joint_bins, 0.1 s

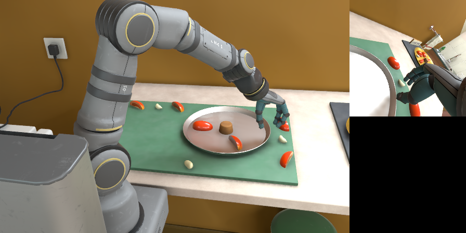R joints 42 15 1 111 -35 24 51, 400 -332 957, 0 0 -100, 45 -89 0, 31, tips 13 18 105, 18 61 106, 3 61 106. Torso joints 533. Base. Camera -423 -284 1461, 83 22 -51, 22 -97 -5

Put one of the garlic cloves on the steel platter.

131 134 128 121 131 128 124 97 128 128 128 128 128 128 128 128 128 128 128 128 128
